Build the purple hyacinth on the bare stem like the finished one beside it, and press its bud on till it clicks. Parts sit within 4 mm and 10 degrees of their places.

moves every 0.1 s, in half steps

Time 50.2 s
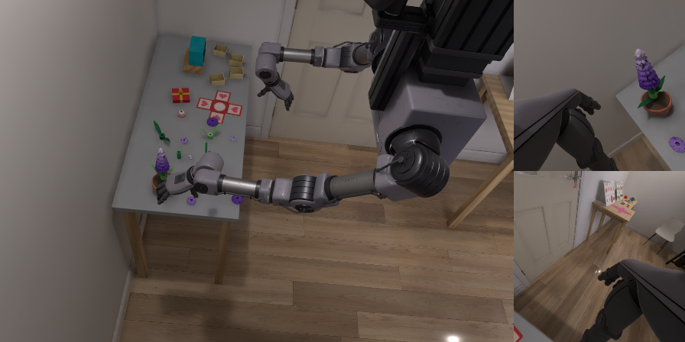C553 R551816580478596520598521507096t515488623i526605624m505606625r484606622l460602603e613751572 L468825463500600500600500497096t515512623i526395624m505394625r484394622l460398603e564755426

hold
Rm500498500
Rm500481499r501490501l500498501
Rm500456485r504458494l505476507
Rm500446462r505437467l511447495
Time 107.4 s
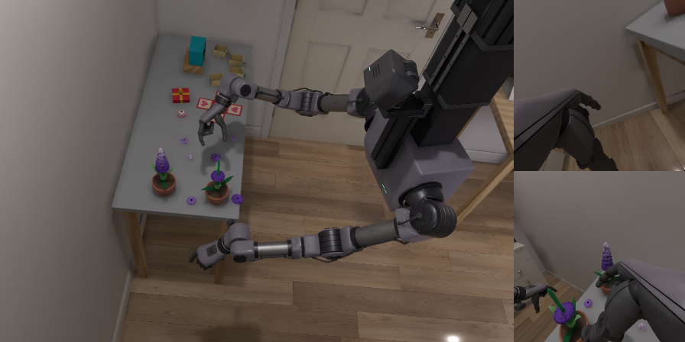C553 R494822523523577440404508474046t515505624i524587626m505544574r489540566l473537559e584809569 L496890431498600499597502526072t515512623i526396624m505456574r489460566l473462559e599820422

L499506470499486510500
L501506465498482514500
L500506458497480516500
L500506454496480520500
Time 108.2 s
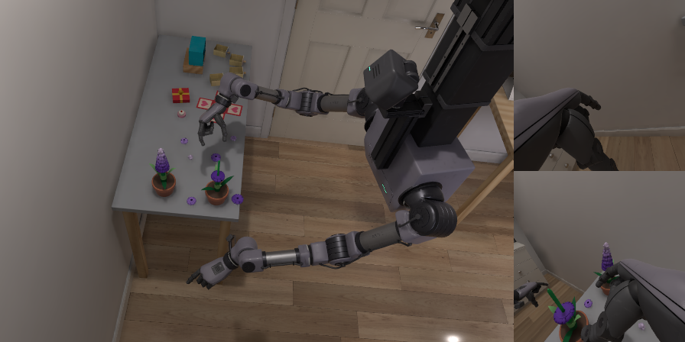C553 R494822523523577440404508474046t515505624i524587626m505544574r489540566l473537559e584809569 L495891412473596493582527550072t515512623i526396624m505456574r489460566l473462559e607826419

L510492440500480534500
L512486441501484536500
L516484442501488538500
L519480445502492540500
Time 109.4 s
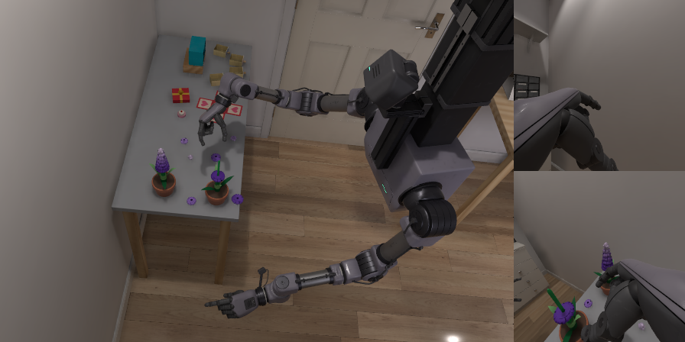C553 R494822523523577440404508474046t515505624i524587626m505544574r489540566l473537559e584809569 L511878389419558512551560561072t515512623i526396624m505456574r489460566l473462559e637837412

L563490499524524503500e562508490
L566498502524524497500e564506488
L569500500524522489500
L572504497526518483500
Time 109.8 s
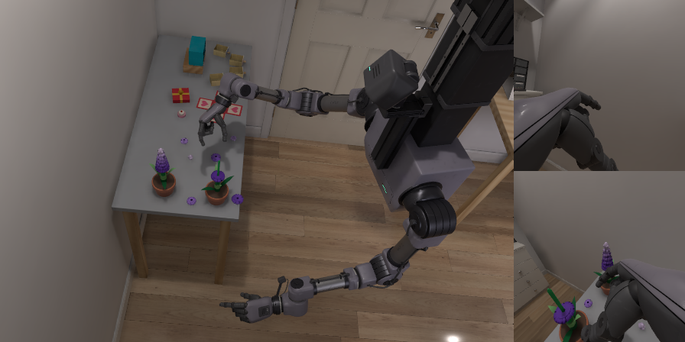C553 R494822523523577440404508474046t515505624i524587626m505544574r489540566l473537559e584809569 L523878390423555532561551561072t515512623i526396624m505456574r489460566l473462559e650839410

L577508495528514477500
L578512491525508472500
L580510485525502468500
L579508481523494465500
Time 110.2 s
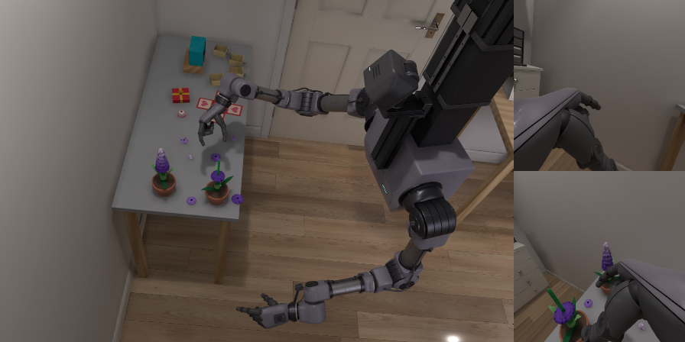C553 R494822523523577440404508474046t515505624i524587626m505544574r489540566l473537559e584809569 L541880388438561550574524563072t515512623i526396624m505456574r489460566l473462559e663838407

L579506474521488465500
L578504470517482465500
L573498466514476467500
L573494462512470468500
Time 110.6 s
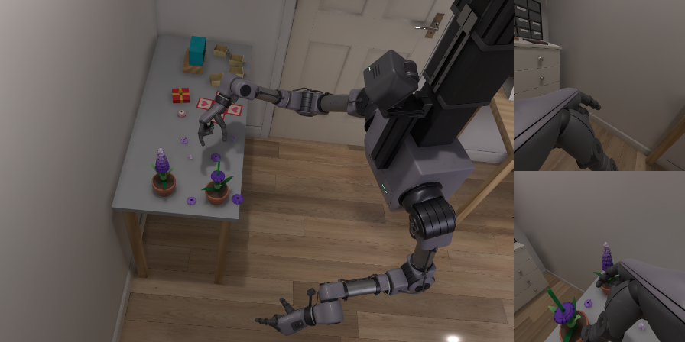C553 R494822523523577440404508474046t515505624i524587626m505544574r489540566l473537559e584809569 L558881382448568551569497573072t515512623i526396624m505456574r489460566l473462559e675835405

L571488459509466471500
L568482456506462475500
L564476455504460480500
L558474455502460486500
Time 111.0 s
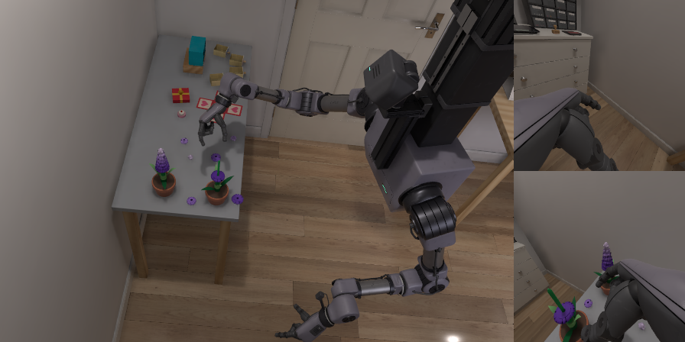C553 R494822523523577440404508474046t515505624i524587626m505544574r489540566l473537559e584809569 L571878374449575543549484586072t515512623i526396624m505456574r489460566l473462559e685831403

L553470456499460489500
L550466459496460492500
L546460460495460496500
L543460463496462501500
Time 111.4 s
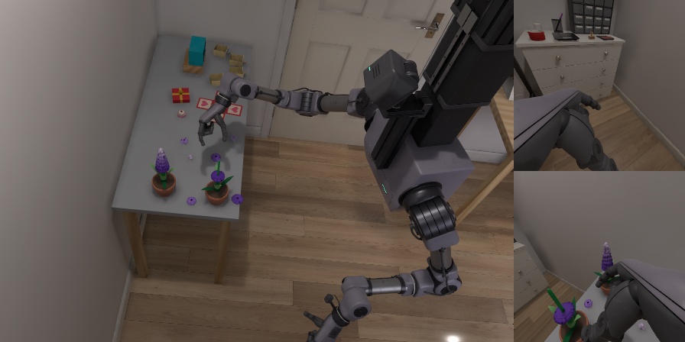C553 R494822523523577440404508474046t515505624i524587626m505544574r489540566l473537559e584809569 L583870363444579525518483597072t515512623i526396624m505456574r489460566l473462559e693827401

L537460468495466503500
L534460471492470504500
L529462475492472506500
L526466477494474506500
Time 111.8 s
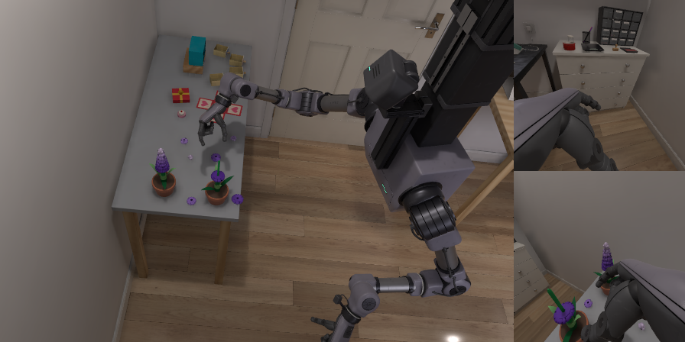C553 R494822523523577440404508474046t515505624i524587626m505544574r489540566l473537559e584809569 L590862356438578508496487599072t515512623i526396624m505456574r489460566l473462559e698824399

L522470482494478506500
L519472485494482506500
L516478488496486507500
L511484493496490505500
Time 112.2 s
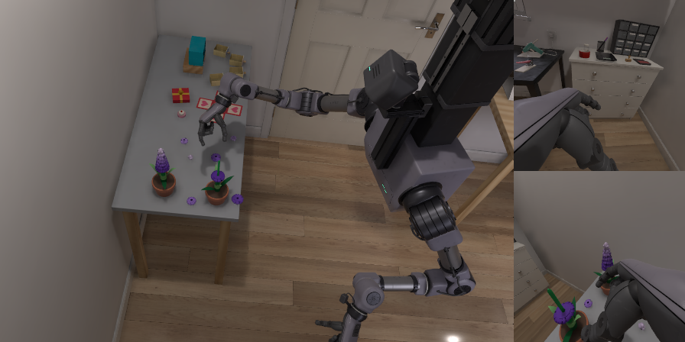C553 R494822523523577440404508474046t515505624i524587626m505544574r489540566l473537559e584809569 L594856353434575496483490598072t515512623i526396624m505456574r489460566l473462559e701822399

L506490494
hold
L501498498
L500500500500498500500
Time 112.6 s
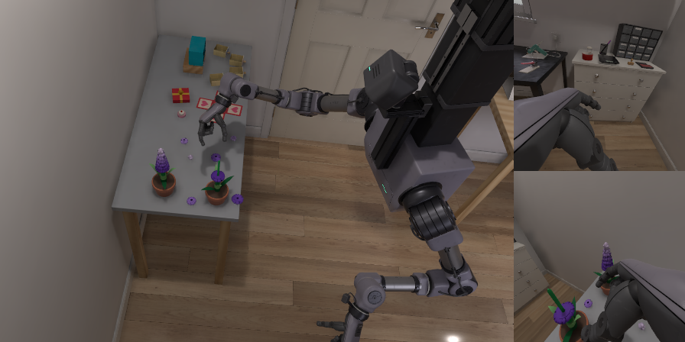C553 R494822523523577440404508474046t515505624i524587626m505544574r489540566l473537559e584809569 L595855352433574494481491598072t515512623i526396624m505456574r489460566l473462559e702821398

hold
hold
B500498497
B501494489
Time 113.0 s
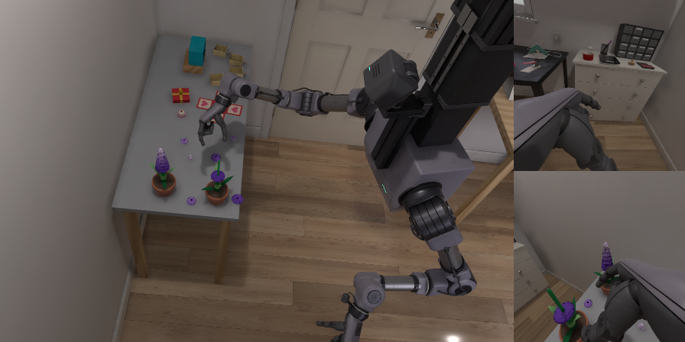C553 R494822523522577440404508474046t515505624i524587626m505544574r489540566l473537559e584809570 L595855352434574493481491598072t515512623i526396624m505456574r489460566l473462559e701822399

B502488477
B502482464
B502476453
B503471443
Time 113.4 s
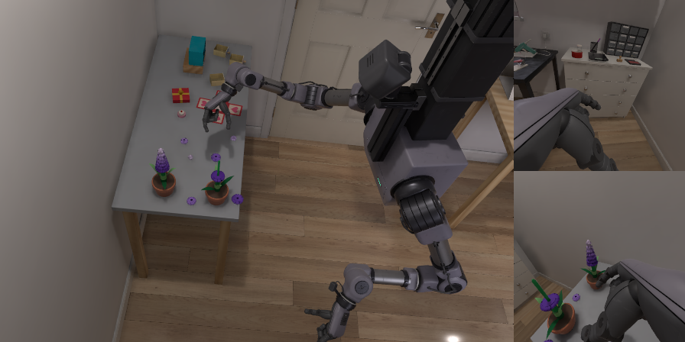C553 R497822543517577438402508483045t515505624i524587626m505544574r489540566l473537559e591809581 L582855364433574499490491599072t515512623i526396624m505456574r489460566l473462559e692822401

B503467434
B503464427
L501500503 B503461423
B503459419
